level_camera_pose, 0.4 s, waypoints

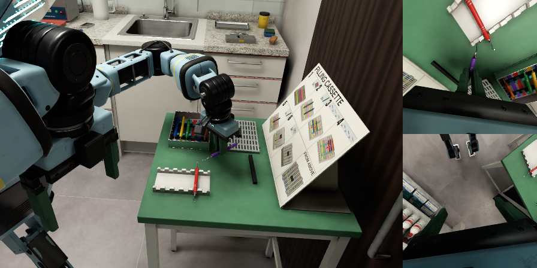R -158 335 327, 0 100 0, 48 0 88, 110. L 85 551 739, 14 98 11, -63 0 78, 9. Base. Camera 629, 3 56 83, 100 -5 0
R461584332500600500548500588110 L521638435514598511437500578009 B500500500

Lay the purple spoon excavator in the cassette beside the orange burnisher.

L511641461506599516407500537000
